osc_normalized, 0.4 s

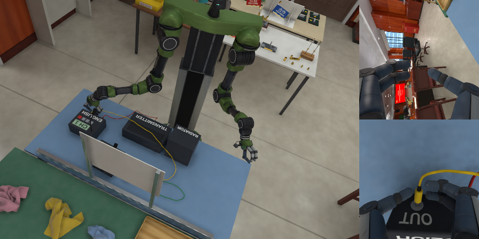R 255 -657 30, 11 -4 -99, 10 99 -3, 21, tips 0 -20 129, 12 18 131, -12 18 131. L 530 431 287, 88 41 -26, -24 -11 -97, 32, tips 0 25 130, 12 -24 131, -12 -24 130. Base. Camera 1406 -75 1631, -62 2 -78, -17 97 16

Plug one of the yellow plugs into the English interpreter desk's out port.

[0.019, -0.001, -0.025, 0.002, 0.001, -0.169, 0.66, 0.000, 0.000, 0.000, 0.000, 0.000, 0.000, 0.000, 0.000, 0.000, 0.000, 0.000, 0.000, 0.000, 0.000, 0.000, 0.50, 0.000, 0.000, 0.000, 0.000, 0.000, 0.000, 0.000, 0.000, 0.000, 0.000, 0.000, 0.000]
